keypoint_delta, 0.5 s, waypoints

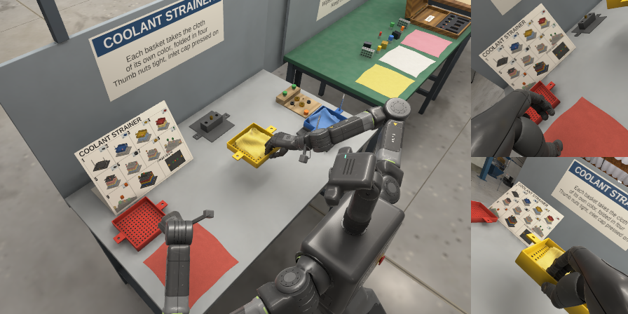R 140 1005 894, -37 92 11, -82 -38 42, 0, tips 16 42 123, 21 56 125, 4 52 124, -12 48 120, -28 51 109. L -181 1026 564, 8 100 5, 53 0 -85, 42, tips 15 -18 124, 24 -75 125, 6 -76 125, -10 -41 66, -21 -39 60. Base. Camera 1188, 0 75 66, 100 0 0

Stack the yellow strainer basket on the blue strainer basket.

R679474602497498502497497501t501542472i498465479m502485491r502494497l500500500 L501499500503501496498501503t500500500i500500500m500500500r500500500l500500499 B500500500
